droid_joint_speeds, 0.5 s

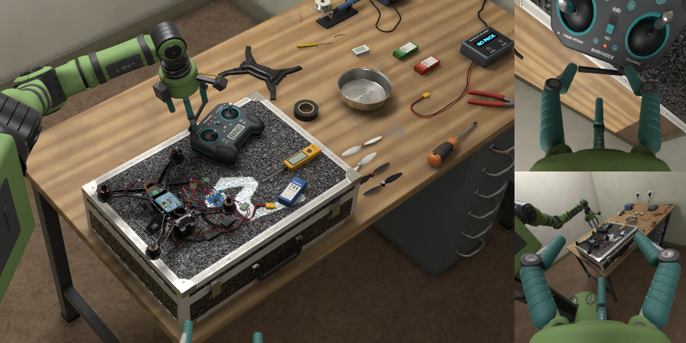R joints 46 30 -16 84 -57 88 -75, 491 -98 1187, -14 99 -7, 94 16 30, 102. L joints -27 53 48 89 -127 92 -6, 274 652 908, 14 15 -98, 40 -91 -8, 76. Torso joints 779. Camera 621 -748 2250, -9 68 -73, 99 17 3

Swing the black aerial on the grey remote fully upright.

[0.00, 0.00, 0.00, 0.01, 0.00, 0.00, 0.00, 0.00, -0.15, -0.14, -0.16, 0.57, -0.68, 0.01, 0.61, 0.40, 0.000]
